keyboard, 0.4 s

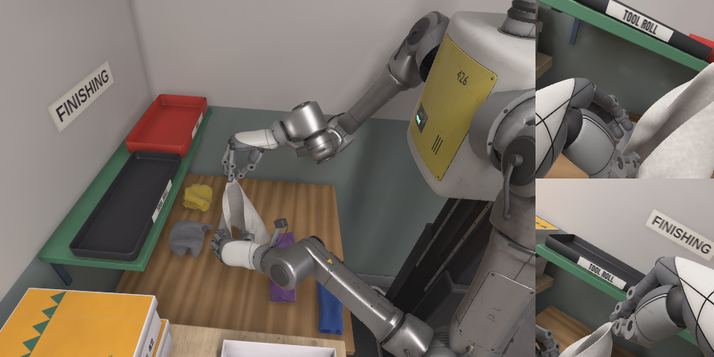R -68 514 585, -39 91 -16, -92 -39 2, 0, tips 17 43 135, 25 53 135, 7 51 136, -11 52 131. L -69 669 522, -16 53 83, 98 0 19, 34, tips 15 -26 134, 25 -77 135, 7 -75 135, -11 -74 132. Base. Camera 885, 3 66 75, 100 -4 0

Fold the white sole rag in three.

L> z6 middle 0 -1 0 ring 0 -4 -1
